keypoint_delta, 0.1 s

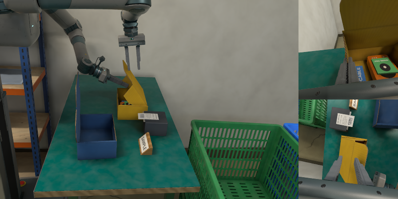R -43 425 1272, 14 99 2, -98 14 -13, 39. L -84 582 1409, 90 42 14, 16 -2 -99, 3. Base. Camera 695, 4 43 90, 100 -9 0

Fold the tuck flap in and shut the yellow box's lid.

R489511498497501500497500500 L500500500500502495499502504 B500500500
